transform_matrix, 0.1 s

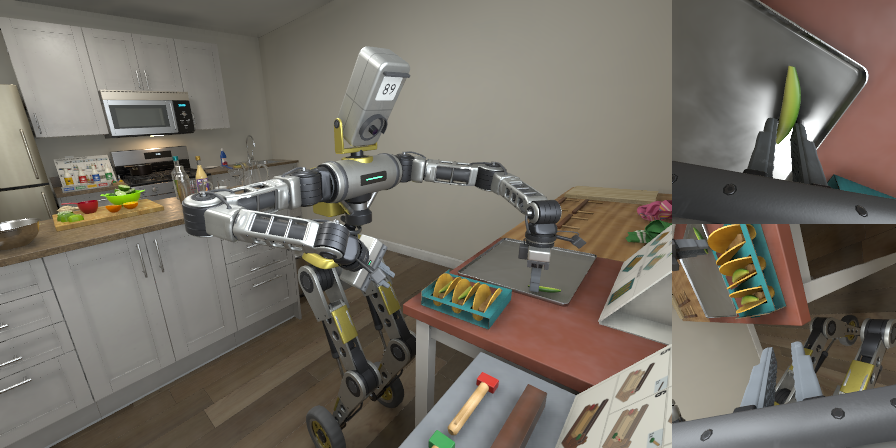R 334 -207 118, 2 74 -67, -2 -67 -74, 17. L 534 179 19, 1 0 -100, 31 -95 0, 16. Base. Camera 785 -723 468, -74 61 -29, 65 76 -6
right matrix: 1.000 -0.017 0.022 0.334 -0.028 -0.670 0.742 -0.207 0.002 -0.742 -0.670 0.118; gripper: 0.017
left matrix: 0.951 0.308 0.005 0.534 0.308 -0.951 0.001 0.179 0.005 0.001 -1.000 0.019; gripper: 0.016
base: 0.000 0.000 0.000

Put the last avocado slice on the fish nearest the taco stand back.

left matrix: 0.918 0.397 0.005 0.531 0.397 -0.918 0.001 0.180 0.005 0.001 -1.000 0.019; gripper: 0.015
